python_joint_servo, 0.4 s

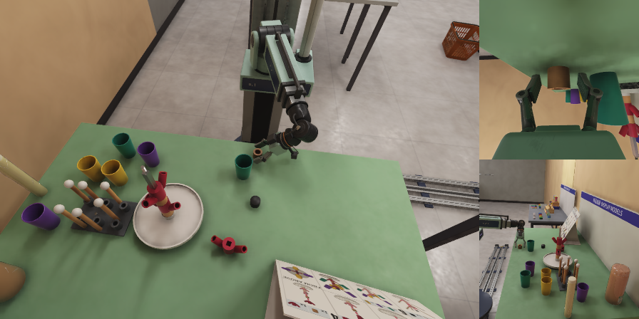R joints -18 82 21 20 -41 -97 109, 521 -6 22, 0 -69 -72, 100 -1 0, 66. Torso joints 668. Base. Camera 1118 -15 815, -57 -6 -82, -13 99 2
arm.servo_j([-0.310, 1.433, 0.021, 0.020, -0.723, -1.686, 1.896])
arm.gripper.move(0.066)
torso.move(0.668)
base.move(0.000, 0.000, 0.000)

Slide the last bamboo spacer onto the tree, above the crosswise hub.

arm.gripper.move(0.019)
